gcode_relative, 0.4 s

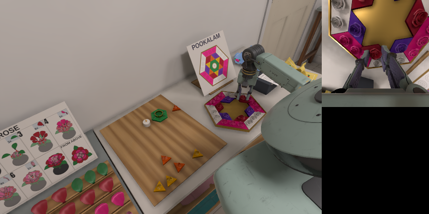R 624 -335 57, 0 0 -100, 80 60 0, 31. Base. Camera 66 314 761, 69 -23 -68, -41 -90 -12

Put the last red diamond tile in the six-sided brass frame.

G91 G1 X0.3 Y-1.8 Z-14.1 A0.0 B0.0 C0.0 S0.0
